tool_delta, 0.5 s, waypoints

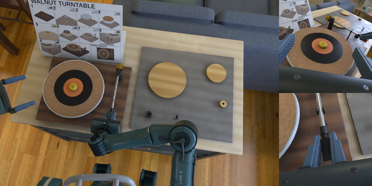R -119 1015 238, 10 71 70, 99 0 -14, 17. L -438 901 309, 87 24 44, 45 0 -89, 108. Base. Camera 1137, 0 95 31, 100 0 0

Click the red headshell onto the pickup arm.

R500500497500499500513 L500500500
